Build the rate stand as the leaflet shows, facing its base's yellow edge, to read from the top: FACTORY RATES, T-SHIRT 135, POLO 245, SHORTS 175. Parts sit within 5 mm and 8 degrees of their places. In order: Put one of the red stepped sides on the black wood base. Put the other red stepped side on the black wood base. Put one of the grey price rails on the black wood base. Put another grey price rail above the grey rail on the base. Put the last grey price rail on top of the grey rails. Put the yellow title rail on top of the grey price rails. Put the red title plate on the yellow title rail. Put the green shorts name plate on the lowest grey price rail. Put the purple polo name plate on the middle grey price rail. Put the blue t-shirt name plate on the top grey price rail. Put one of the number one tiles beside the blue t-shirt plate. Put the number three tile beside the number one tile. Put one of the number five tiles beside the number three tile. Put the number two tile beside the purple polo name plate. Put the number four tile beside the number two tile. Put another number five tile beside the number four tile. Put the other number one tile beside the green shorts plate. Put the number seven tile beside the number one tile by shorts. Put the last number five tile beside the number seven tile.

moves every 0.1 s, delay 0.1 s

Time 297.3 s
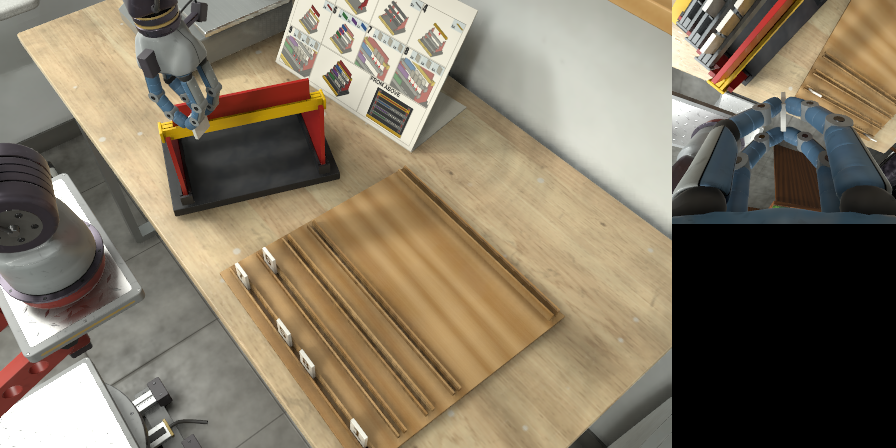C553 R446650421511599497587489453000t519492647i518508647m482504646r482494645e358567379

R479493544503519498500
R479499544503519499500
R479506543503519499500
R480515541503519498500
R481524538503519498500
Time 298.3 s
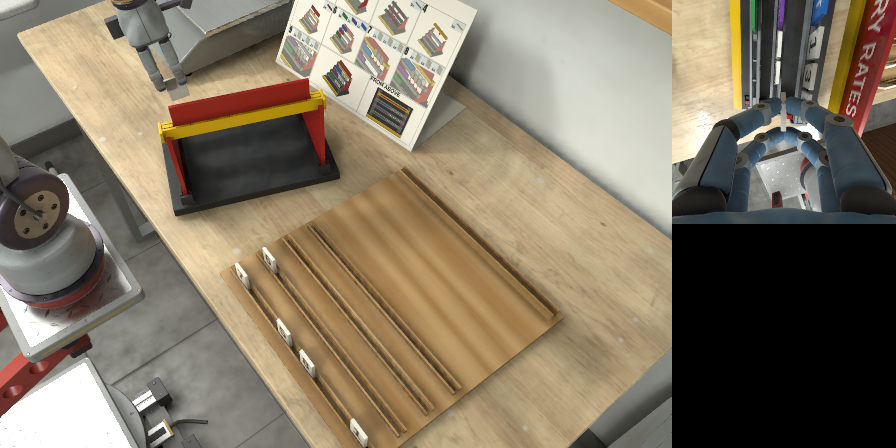C553 R429672456517598496534490407000t519492647i518508647m482504646r482494645e377565387

R498532502502507499500
R499518501
hold
hold
hold
hold
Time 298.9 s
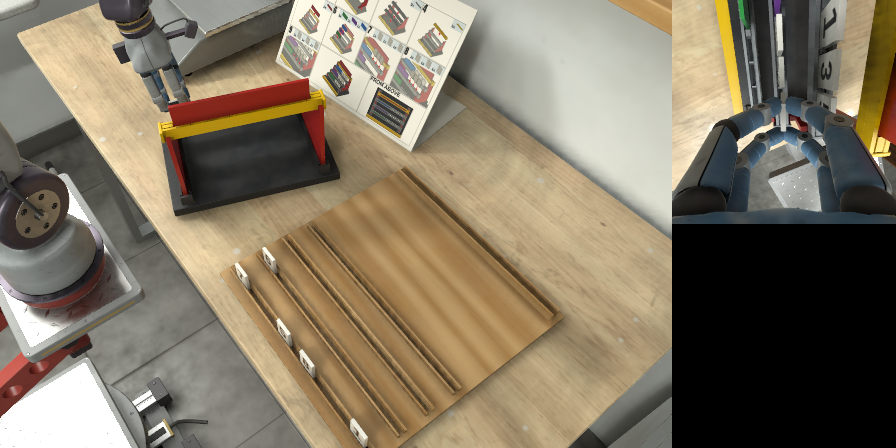C553 R428681457518598497528492404000t519492647i518508647m482504646r482494645e379565391

R501503501
R501507502500499499500
R501509502
R500508501
R498505499
R497502499500499501500
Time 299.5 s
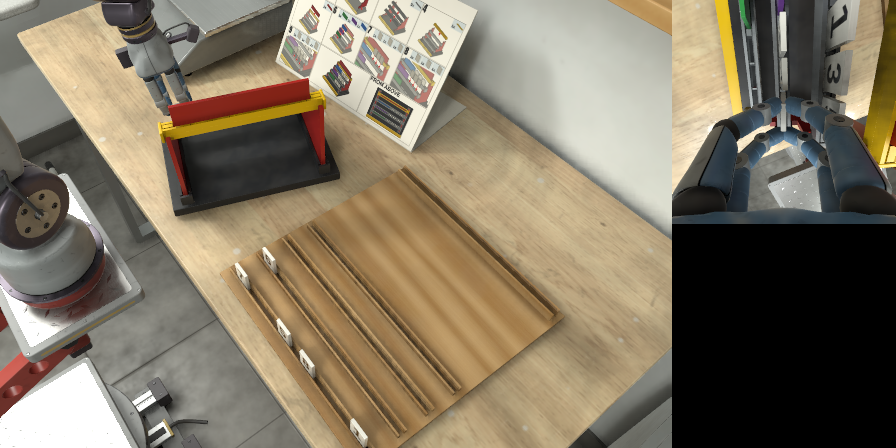C553 R429684457518598497529491405000t519492647i518508647m482504646r482494645e381565394

R500502500498499505500
R504504501497500509500
R505505502497500510500
R505505502497500509500
R504505501498500506500
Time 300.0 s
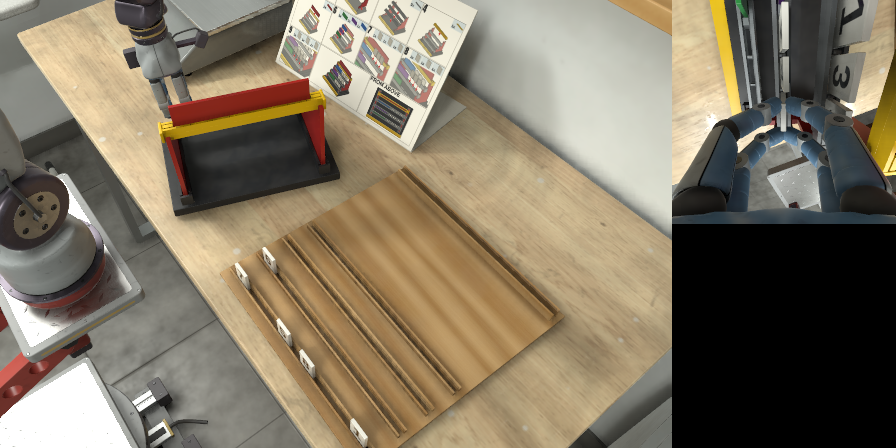C553 R429686457506600493531491405000t519492647i518508647m482504646r482494645e386565400

R502503500
R501501500
hold
hold
hold
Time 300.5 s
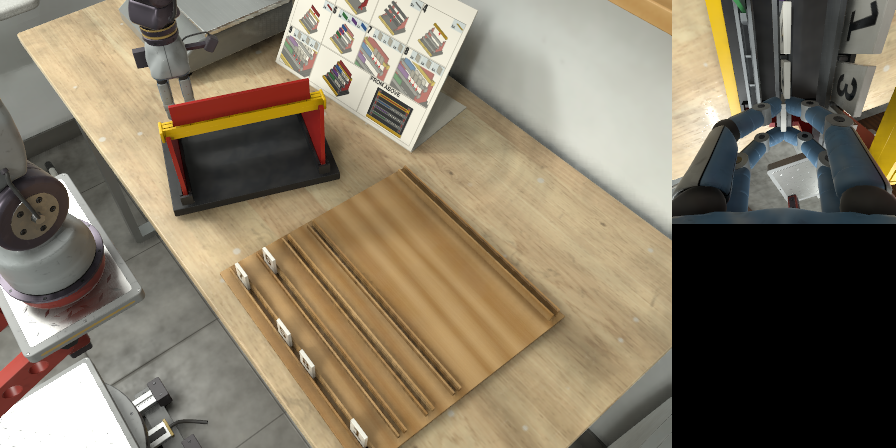C553 R430687458503600492531491405000t519492647i518508647m482504646r482494645e387566402

Rt500506497i500490496m500492496r500507497
Rt500501500i500499500m500499500r500501500
Rt500499500i500501500m500501500r500499500
hold
Rt500499499i500500499m500501499r500499499
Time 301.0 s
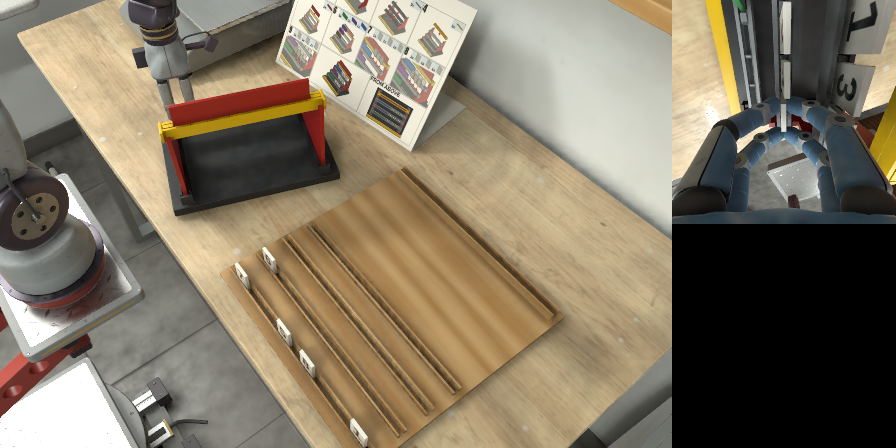C553 R430687458503600492531491405004t519490647i518510648m482506646r482492646e387566402

Rt500499500i500501500
Rt500495500i500505500m500505500r500496500
Ri500506500m500506501r500496501
Rt500498500i500503499m500506501r500496501
hold
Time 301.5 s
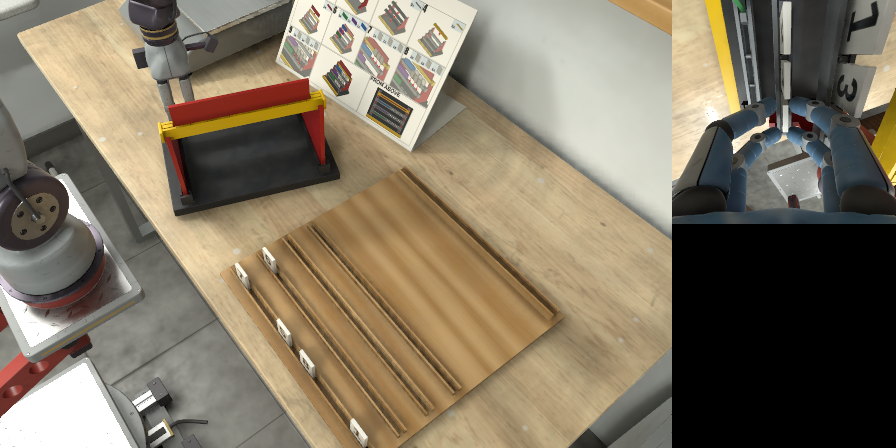C553 R430687458503600492531491405014t519485647i518515647m482512646r482488646e387566402

R500494500t500499499i500501499m500504500r500497500
R500484500t500499500i500501500
R501471498500497500500r500498500
R503459495500493501500
R507453488500489501500
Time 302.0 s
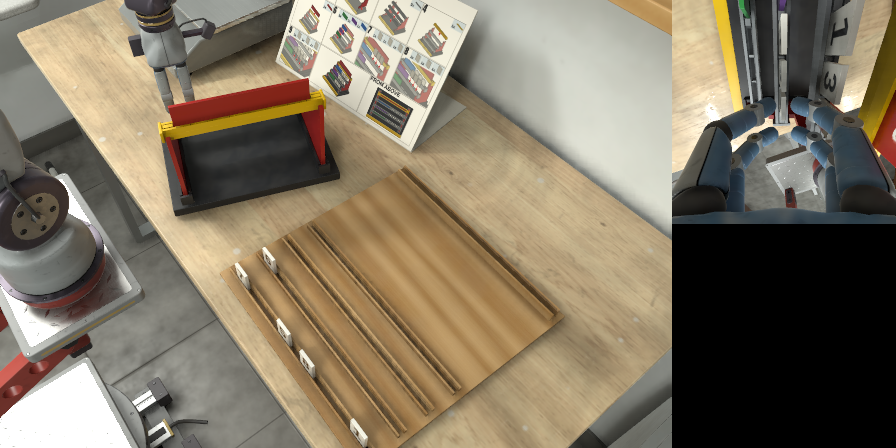C553 R431676457503600492536492407015t519485647i518515647m482516646r482485646e382565395

R512455480500486501500
R517462471500485502500
R521469464500484502500
R523478459499484501500
R525486456499484501500
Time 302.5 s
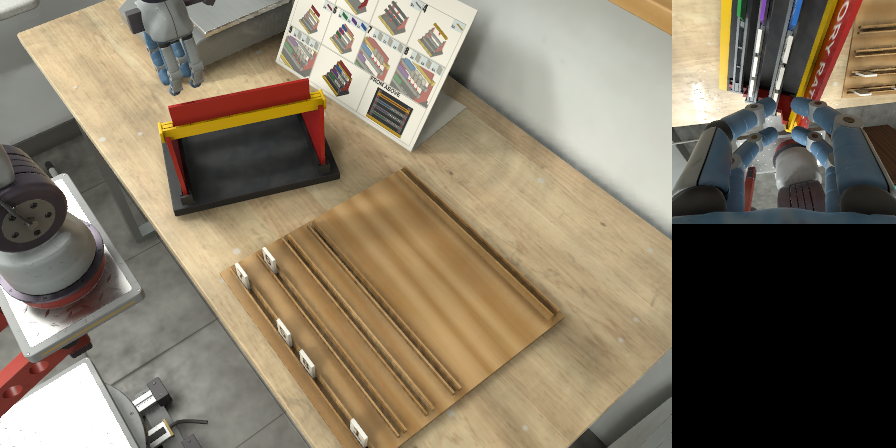C553 R440656440502600494560494421015t519485647i518515647m482516646r482485646e372565384

R527493455500484501500
R527497454500484501500
R526502454499484501500
R527505454499484501500
R527508454499484501500
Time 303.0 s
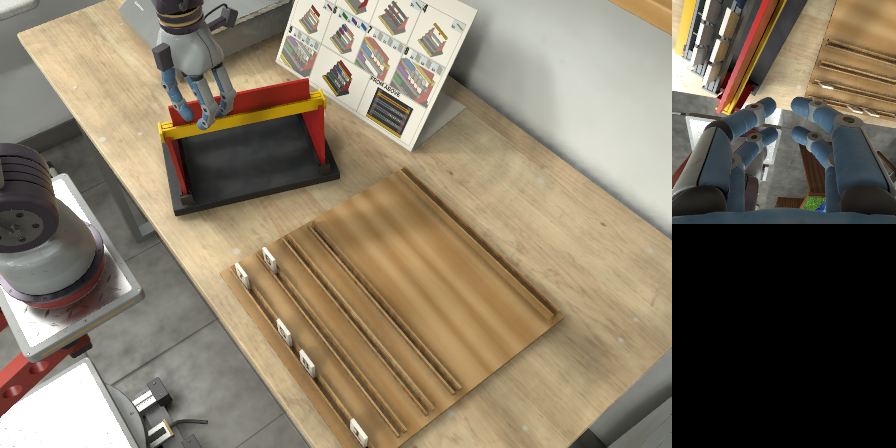C553 R454655416501600495581496442015t519485647i518515647m482516646r482485646e369565387

R527510454500484501500
R527512454500484500500
R527513454499484500500
R526514455499484500500
R526516455500484500500
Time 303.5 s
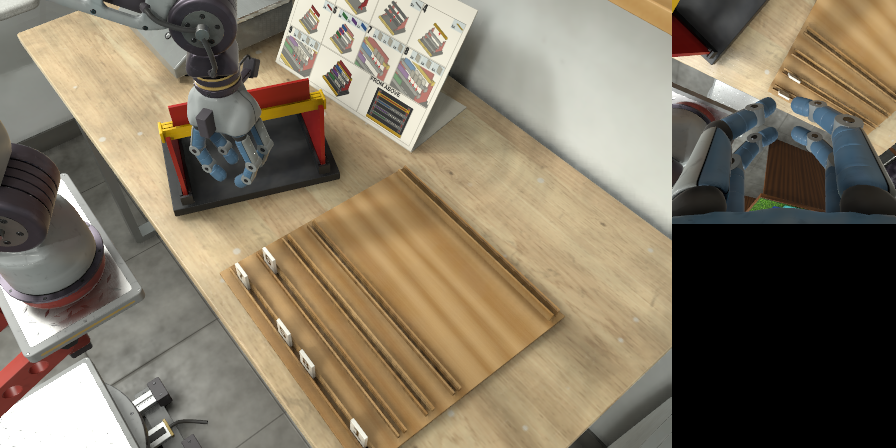C553 R468661391501600496595498469015t519485647i518515647m482516646r482485646e379565391

R526518455500484501500
R527519456499484501500
R526520456499484500500
R526520456500484500500
R526521457500484500500
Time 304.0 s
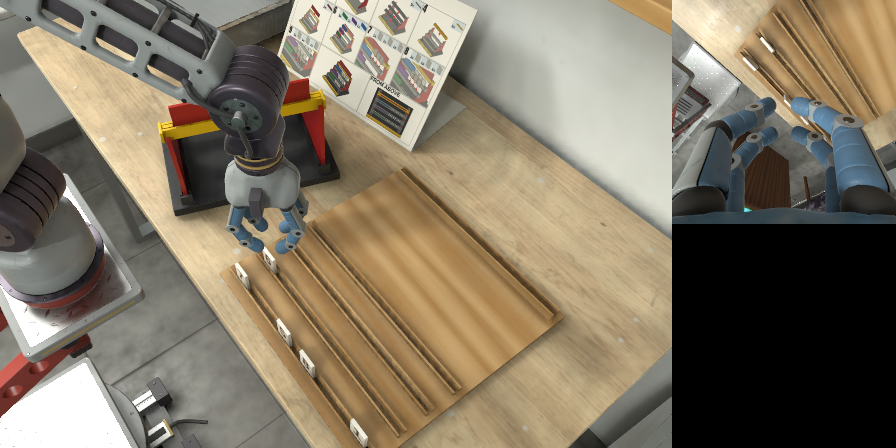C553 R482670367501600498600499498015t519485647i518515647m482516646r482485646e398567386

R526522457500484500500
R525522457500484500500
R525524457500484500500
R524524458500484500500
R524525459500484500500
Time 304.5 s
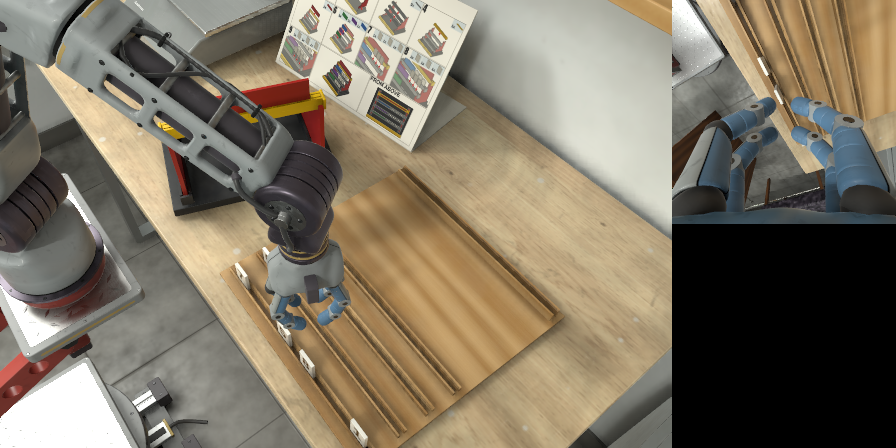C553 R496682344500600499596500528015t519485647i518515647m482516646r482485646e418574375

R524525459500485500500
R524526460500485500500
R523528461500484500500
R522529462500485500500
R518528468500488500500
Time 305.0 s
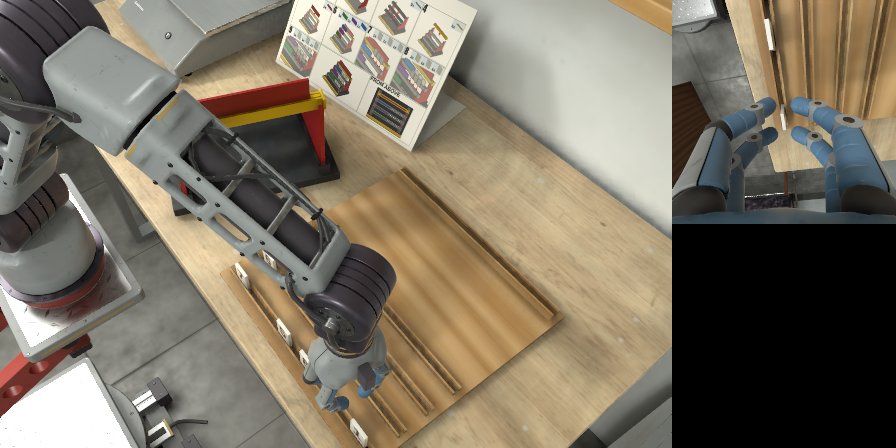C553 R508696323500600500584500554015t519485647i518515647m482516646r482485646e436586360

R513525478
R507518487499498499500
hold
hold
hold
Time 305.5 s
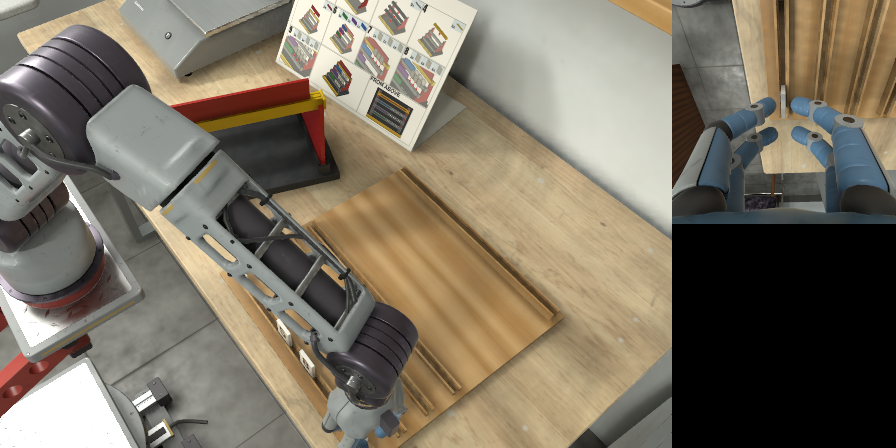C553 R512704316500600500581500559015t519485647i518515647m482516646r482485646e441592355

hold
R500507500
R499514501501501500500
R499517501
R500513500
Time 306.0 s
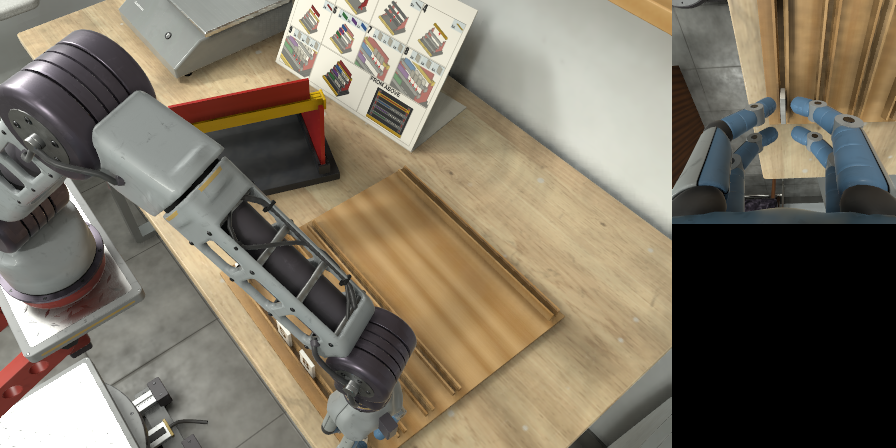C553 R512709316500600501581500558015t519485647i518515647m482516646r482485646e443594354

R500508500
hold
hold
Rt500503500i500498500m500499500r500501500
Rt500506500i500495500m500495500r500504500
Rt500506500i500495500
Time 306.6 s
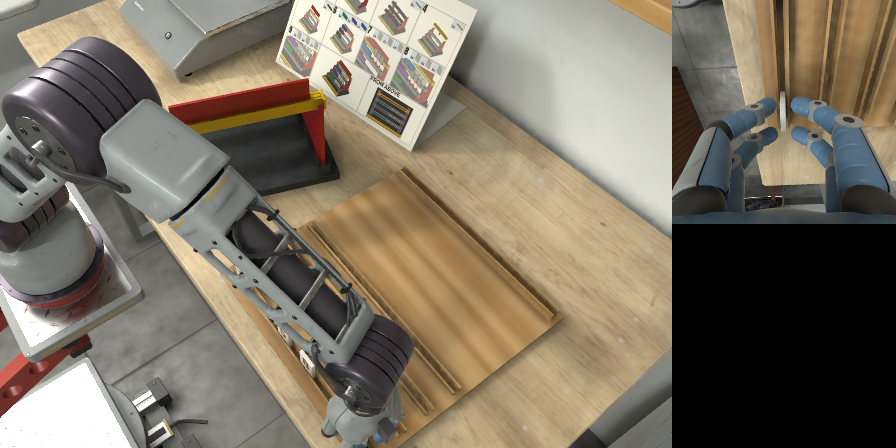C553 R512711316500600501581499558013t519486647i518515647m482515646r482485646e443595354

Rt500506500i500495500m500495500r500504500
Rt500506500i500494500m500495500r500504500
Rt500501499i500499499m500495500r500504500
Ri500499499m500495500r500504500
Rm500496500r500504500
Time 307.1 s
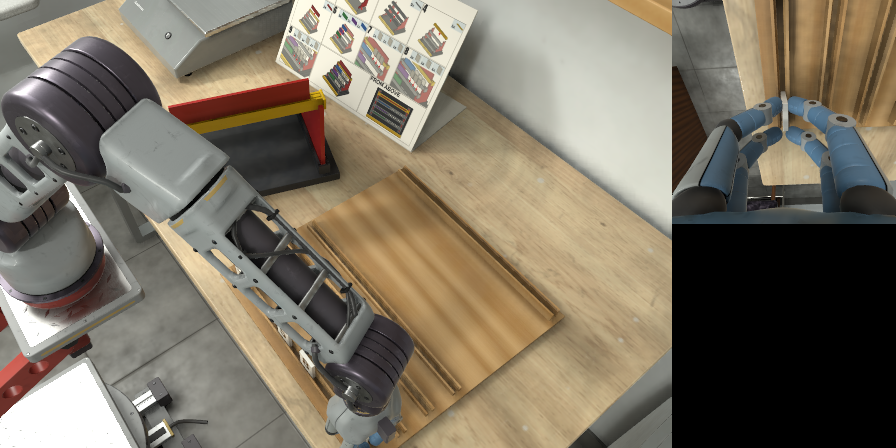C553 R512711316500600501581499558004t519491647i518511647m482508647r482491646e443595354

Rt500502499i500497499m500499499r500501500
Rt500507498i500491497m500493497r500506497
Rt500511495i500485493m500487493r500512493
Rt500513494i500482492m500484492r500515492
Ri500483492
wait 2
R500489500
R500476502500501500500
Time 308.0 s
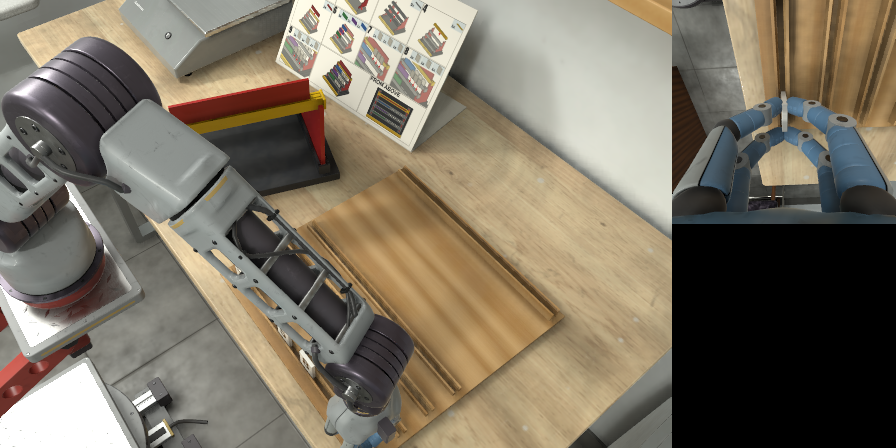C553 R511710316500600501581500558001t519493646i518509646m482505646r482494645e443595354

R496464508499504500500
R493457516499508500500
R489456525500512499500
R487459531500514499500
R485463536500514499500
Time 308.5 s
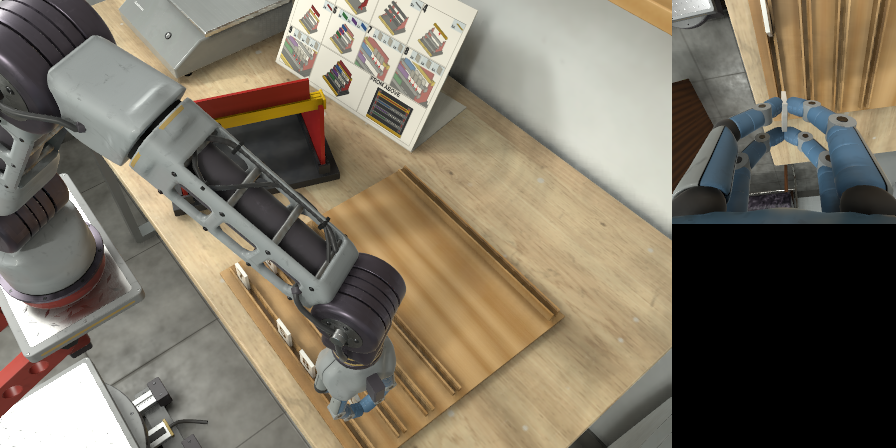C553 R508690325501600500588499547001t519493646i518509646m482505646r482494645e434585361

R483466539501514499500
R483468540501514499500
R482470541500514499500
R482473543500514499500
R481474544501515499500
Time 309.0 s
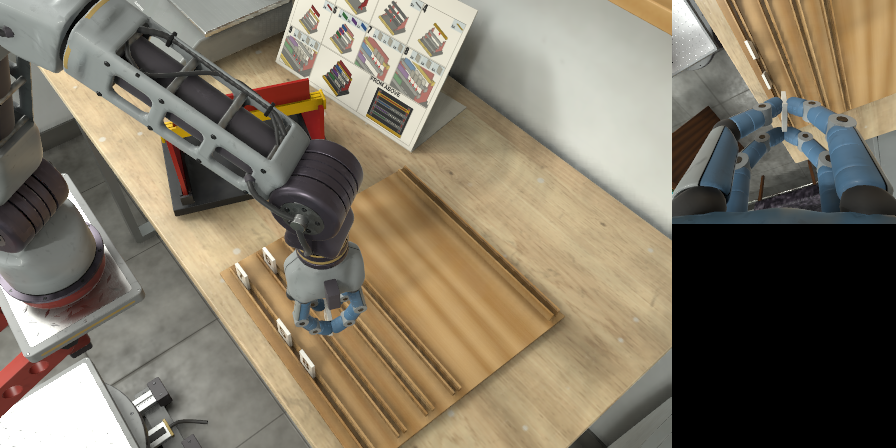C553 R498671348504600498598496519001t519493646i518509646m482505646r482494645e413571378

R481475544501515499500
R481476544501514499500
R481478545501514498500
R480480546501514498500
R479481547502514499500
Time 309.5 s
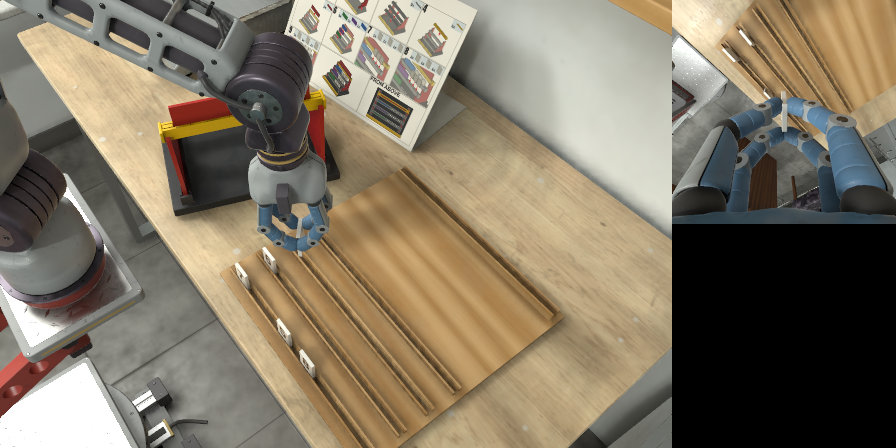C553 R488659370507600498600493495001t519493646i518509646m482505646r482494645e398567387

R480483547502514499500
R480484547501514499500
R480486548501514499500
R480487548502514499500
R479489548502514499500
